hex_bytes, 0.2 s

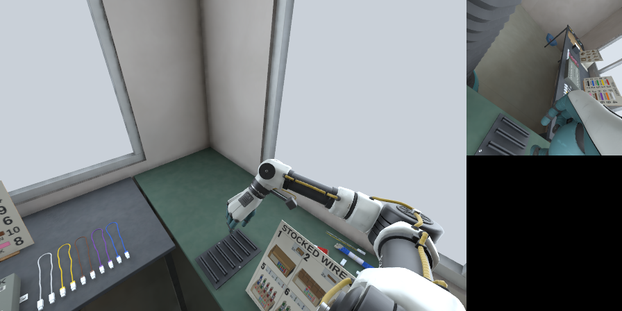R 16 548 436, -16 98 11, -81 -6 -59, 20, tips 15 23 124, 15 71 126, 6 43 74, -10 40 66, -22 39 60. Base. Head -40 32. Camera 1573, 0 53 85, 100 0 0

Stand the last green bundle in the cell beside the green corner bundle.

80C70986F81A81B86FCB38008008008008008008008008008008008008008008007FB8007FF800800
